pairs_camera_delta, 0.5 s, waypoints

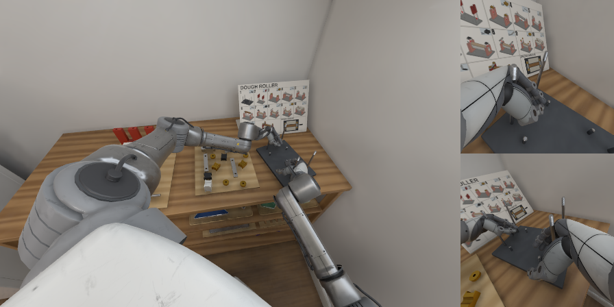R 243 62 769, -40 4 91, 83 -40 39, 48, tips 13 18 134, 25 81 135, 6 84 136, -11 84 132. L 260 -53 895, 69 63 35, -31 70 -65, 0, tips 17 -39 130, 26 -51 134, 6 -50 134, -11 -53 131. Base. Head 36 47. Camera 690, 0 -68 -73

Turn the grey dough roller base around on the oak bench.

R: position x=+0 y=-2 z=+0 rotation rx=-0.2 ry=+1.2 rz=-1.1 grip=+1 thumb thumb_x=+0 thumb_y=+0 thumb_z=+0 index index_x=-1 index_y=+1 index_z=+0 middle middle_x=+0 middle_y=+0 middle_z=+0 ring ring_x=+0 ring_y=+0 ring_z=+0 | L: position x=-4 y=-2 z=-3 rotation rx=+0.2 ry=-0.3 rz=+0.1 thumb thumb_x=+2 thumb_y=-10 thumb_z=-5 index index_x=-1 index_y=-3 index_z=-1 middle middle_x=+0 middle_y=-5 middle_z=-1 ring ring_x=+0 ring_y=-9 ring_z=+0 | base forward=+0 left=+0 turn_left=+0.0 | head pan=-0.1 tilt=+0.0
